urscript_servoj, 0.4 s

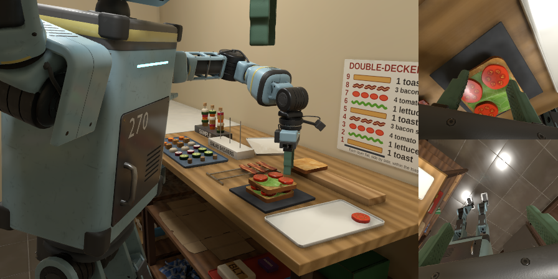R joints -11 142 48 102 -41 92 -135, 359 -240 467, 0 0 -100, 0 -100 0, 110. L joints 101 66 -108 113 84 -74 42, 393 344 94, 0 -1 -100, -10 -99 1, 57. Torso joints 510. Base. Camera 403 -729 457, -23 94 -25, 97 23 0
servoj([-0.1970, 2.4707, 0.8404, 1.7869, -0.7127, 1.6039, -2.3618]) # right
rq_move(0) # right
servoj([1.7618, 1.1522, -1.8816, 1.9760, 1.4654, -1.2963, 0.7353]) # left
rq_move(122) # left
set_torso([0.510])
set_base([0.000, 0.000, 0.0000])

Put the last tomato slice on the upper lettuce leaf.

servoj([-0.1971, 2.4704, 0.8404, 1.7855, -0.7128, 1.6045, -2.3628]) # right
servoj([1.7196, 0.8676, -1.8351, 1.6763, 1.5323, -1.2926, 0.7011]) # left
